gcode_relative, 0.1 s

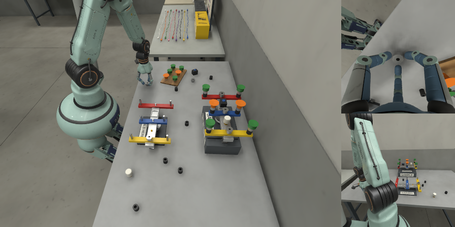R 200 257 28, 0 0 -100, 96 28 0, 34, tips 0 -25 146, 22 13 146, -21 12 147. Base. Camera 451 -675 723, -8 68 -73, 100 8 -3

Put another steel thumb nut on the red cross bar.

G91 G1 X0.3 Y0.1 Z-2.5 A0.0 B0.0 C0.0 S30.8
